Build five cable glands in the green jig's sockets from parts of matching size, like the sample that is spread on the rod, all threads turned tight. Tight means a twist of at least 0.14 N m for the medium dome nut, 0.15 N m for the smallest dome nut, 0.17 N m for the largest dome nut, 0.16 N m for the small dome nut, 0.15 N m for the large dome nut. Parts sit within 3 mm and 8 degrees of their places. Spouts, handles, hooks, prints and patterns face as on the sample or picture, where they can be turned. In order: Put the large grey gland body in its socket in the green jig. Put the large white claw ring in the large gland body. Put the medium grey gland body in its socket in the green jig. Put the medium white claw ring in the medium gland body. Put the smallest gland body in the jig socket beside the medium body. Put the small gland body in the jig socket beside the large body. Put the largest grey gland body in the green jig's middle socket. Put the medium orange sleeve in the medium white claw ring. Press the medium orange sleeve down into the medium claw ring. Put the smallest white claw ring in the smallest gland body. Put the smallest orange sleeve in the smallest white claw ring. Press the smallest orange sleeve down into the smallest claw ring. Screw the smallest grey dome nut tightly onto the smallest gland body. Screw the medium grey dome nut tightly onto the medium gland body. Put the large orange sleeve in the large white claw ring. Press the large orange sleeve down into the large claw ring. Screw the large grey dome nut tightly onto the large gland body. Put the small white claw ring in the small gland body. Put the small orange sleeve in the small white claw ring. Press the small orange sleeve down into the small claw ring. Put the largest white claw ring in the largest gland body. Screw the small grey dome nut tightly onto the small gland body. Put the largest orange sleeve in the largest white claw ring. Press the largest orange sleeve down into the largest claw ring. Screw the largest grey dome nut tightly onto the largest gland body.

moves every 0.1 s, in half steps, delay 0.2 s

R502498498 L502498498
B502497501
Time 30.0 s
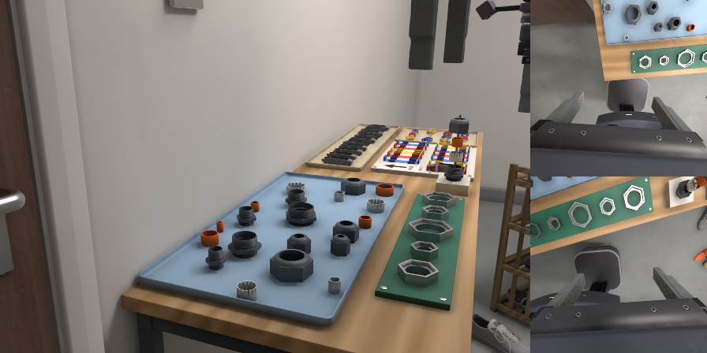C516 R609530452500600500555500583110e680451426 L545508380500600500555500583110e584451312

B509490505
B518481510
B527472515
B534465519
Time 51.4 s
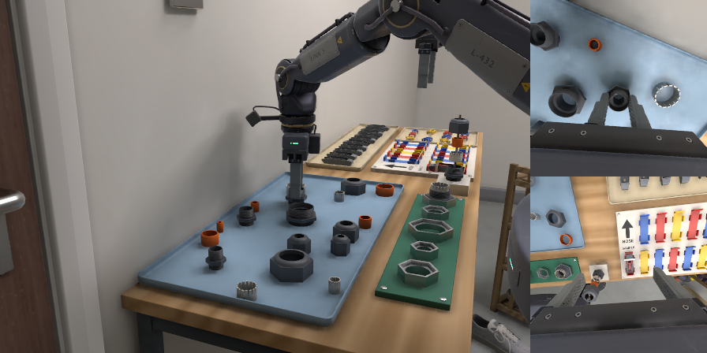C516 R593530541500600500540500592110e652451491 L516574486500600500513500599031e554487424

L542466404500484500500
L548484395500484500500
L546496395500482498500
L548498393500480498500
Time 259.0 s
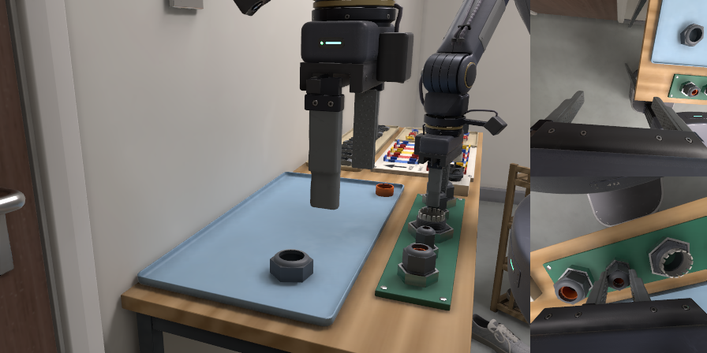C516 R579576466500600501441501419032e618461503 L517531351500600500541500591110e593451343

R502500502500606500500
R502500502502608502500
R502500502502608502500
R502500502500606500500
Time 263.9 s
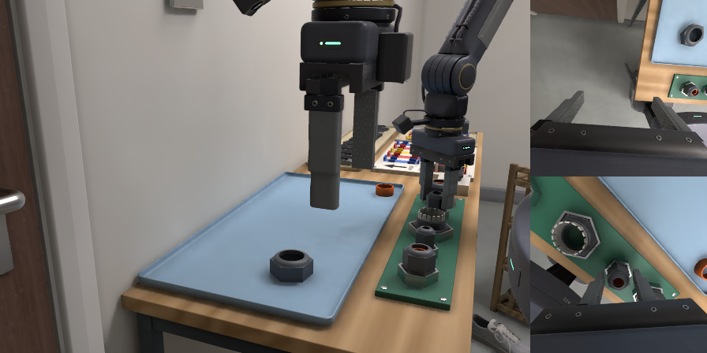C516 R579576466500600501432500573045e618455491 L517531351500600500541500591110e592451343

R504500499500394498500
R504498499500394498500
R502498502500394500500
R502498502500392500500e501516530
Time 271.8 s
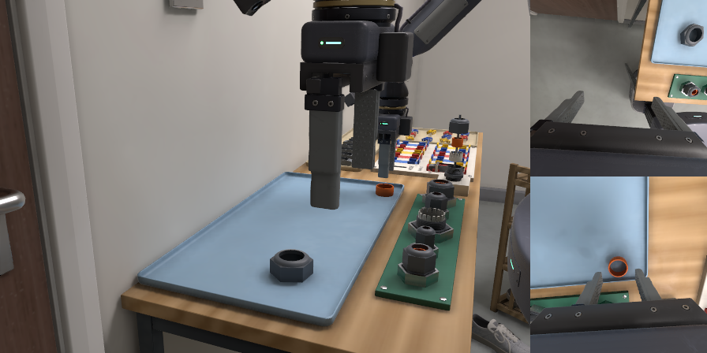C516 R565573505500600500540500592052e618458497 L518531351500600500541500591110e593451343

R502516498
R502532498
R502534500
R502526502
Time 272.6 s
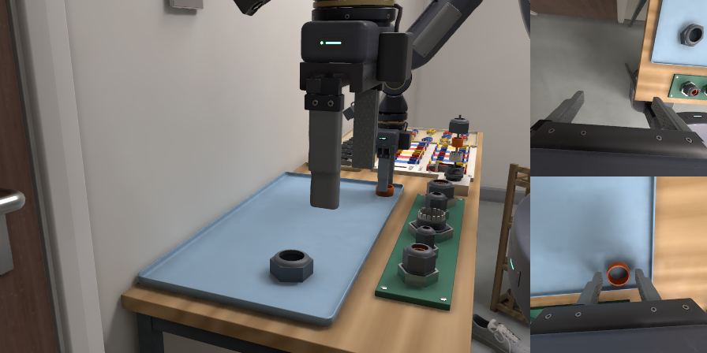C516 R565581505500600500540500592052e612461498 L517531351500600500541500591110e593451343

R502500500
hold
hold
R502500500500500500494
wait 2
R502478500
R501452496
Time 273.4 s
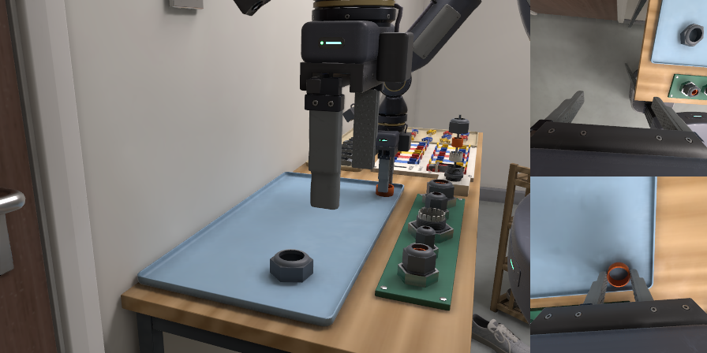C516 R565582505500600500540500592037e612461498 L517531351500600500541500591110e593451343

R502432473
R504428449
R506444420
R509468401
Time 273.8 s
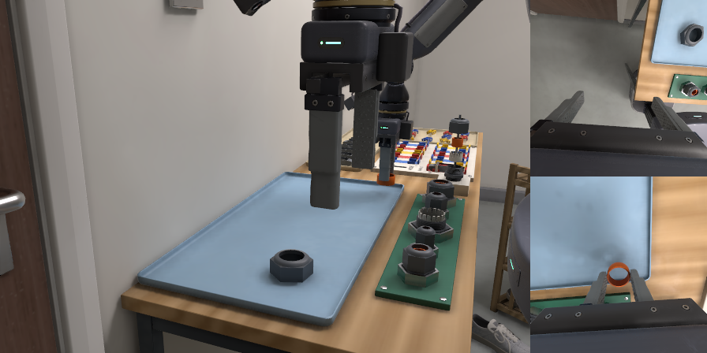C516 R565569499500600500540500592037e621455494 L518531351500600500541500591110e593451343

R508486396
R507496392498500500500
R509500389
R509502393
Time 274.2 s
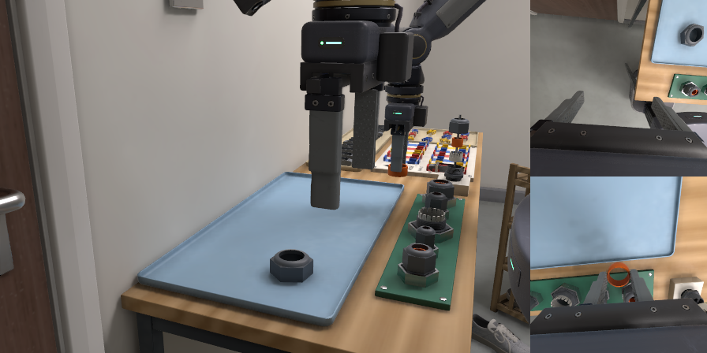C516 R566565480500600501540499592037e622452487 L517531351500600500541500591110e592451343

R508502396
R508504399
R506506420
R505508444
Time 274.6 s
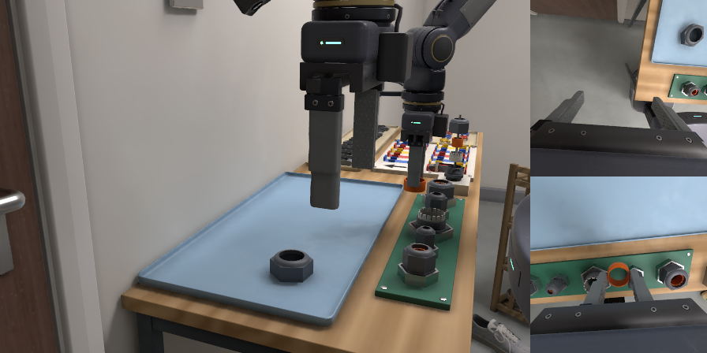C516 R567565457500600501540499592037e618452479 L517531351500600500541500591110e592451343

R504506473
hold
hold
hold
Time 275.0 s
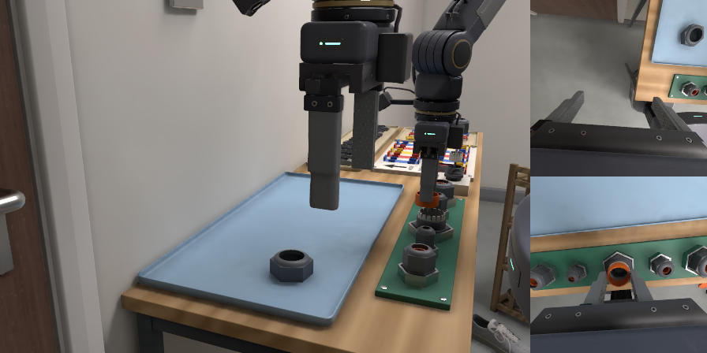C516 R568567446500600500540500591037e615452475 L517531351500600500541500591110e592451344

R512506498
R518512497500500502500
R514510498e498502502
R506508499
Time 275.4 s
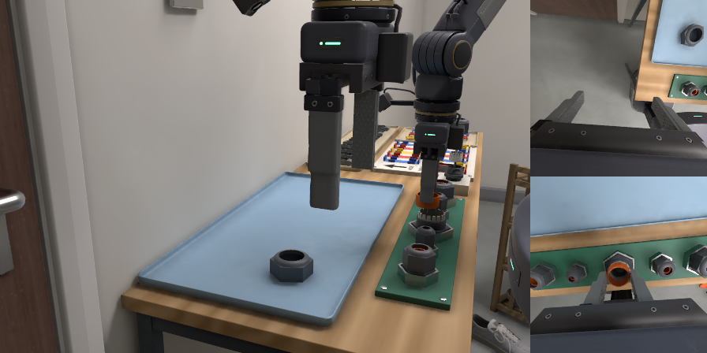C516 R569568446500600500540500592037e615452475 L517531351500600500541500591110e592451343

R502512502
R502514502
R502514500
R502514500
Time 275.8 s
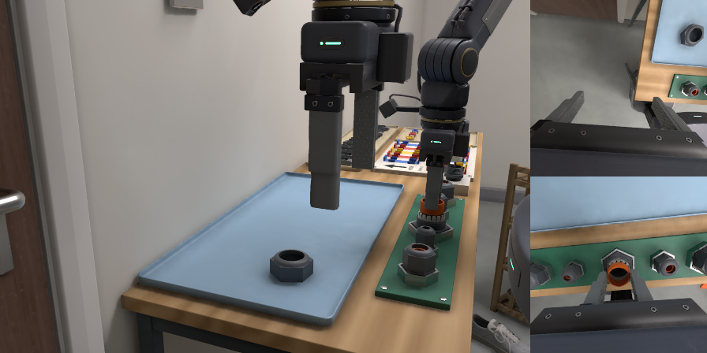C516 R570571446499600500540500592037e613453475 L517531351500600500541500591110e592451343

R502510502
R502506502
hold
hold
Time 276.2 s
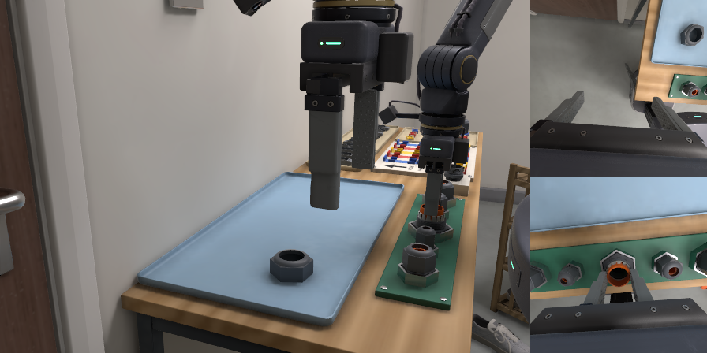C516 R570572446499600500540500592037e612453474 L517531351500600500541500591110e592451343

R502502502500500500510
R502502502500500500507
hold
hold
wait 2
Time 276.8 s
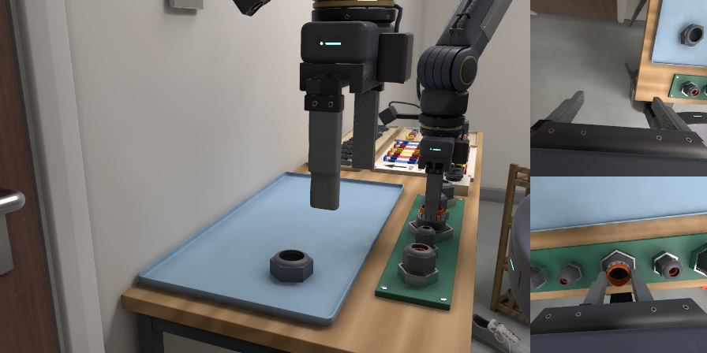C516 R570573446499600500540500592047e611453474 L517531351500600500541500591110e592451343

R502496500
R502488500
R502480500
R502482500
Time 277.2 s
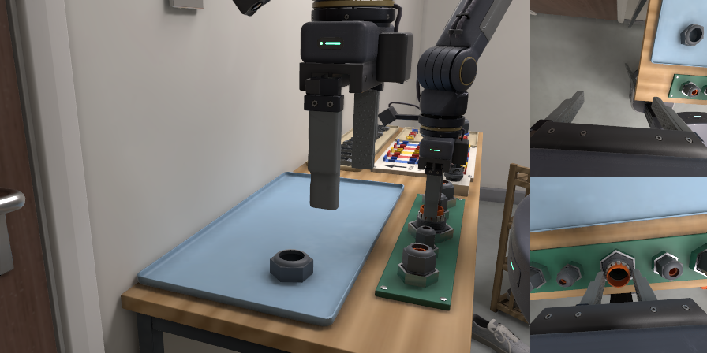C516 R570572446499600500540500592044e612453474 L517531351500600500541500591110e592451343

hold
hold
R502500502500500498500
R502498502500500498485
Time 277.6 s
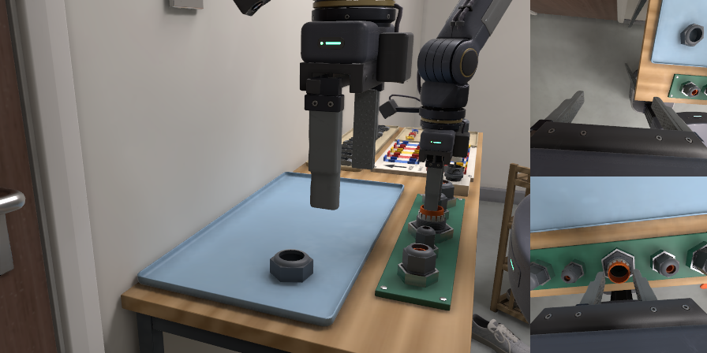C516 R570570446499600500540500592044e614453475 L517531351500600500541500591110e592451343

hold
hold
hold
hold
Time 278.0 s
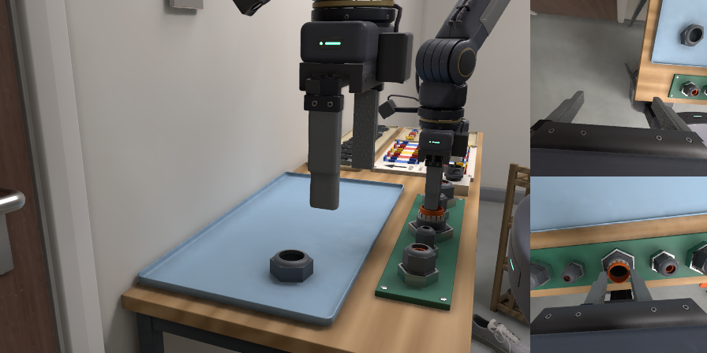C516 R570570446500600500540500592029e613453475 L517531351500600500541500591110e592451343

hold
R504504501
R504512499
R502518500
R502518502
R502516502
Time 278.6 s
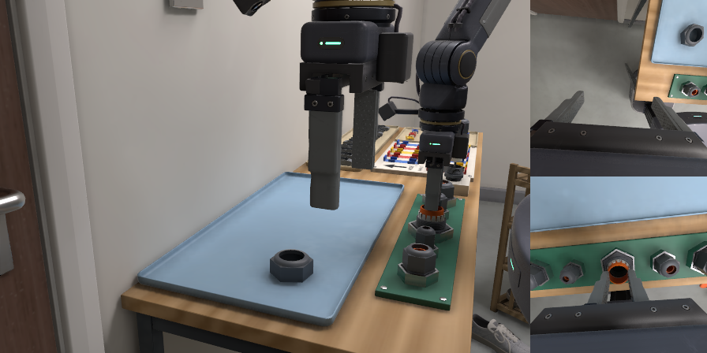C516 R570572446500600500540500592029e612453474 L517531351500600500541500591110e592451343

hold
hold
R498488498500498500500
R487472492500496500540
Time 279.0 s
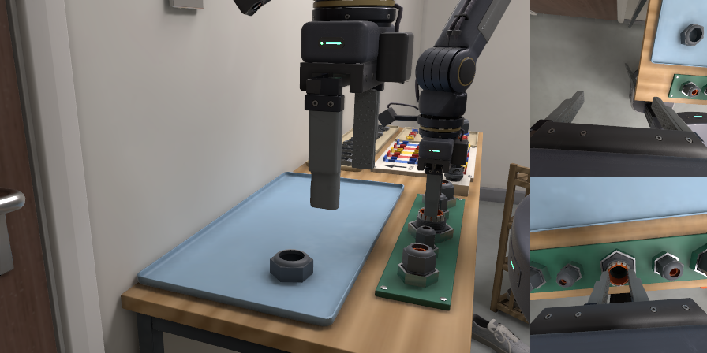C516 R570573446500600500540500592029e611454474 L517531351500600500541500591110e592451343

R458468476500492502500
R429476463500488502500
R416488455500486500500
R414496453498486500500
